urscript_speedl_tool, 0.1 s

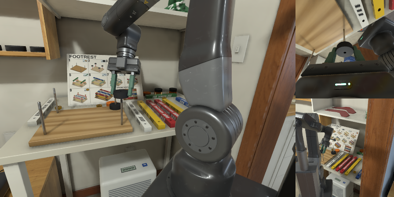R -89 136 494, -7 92 -39, 98 0 -18, 52. Base. Camera 286, 1 30 95, 100 -4 0

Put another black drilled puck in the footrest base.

speedl(in_tool([0.007, -0.001, 0.020, 0.00, 0.00, 0.00]), a=5)
rq_move(156)
set_base([0.000, 0.000, 0.00])
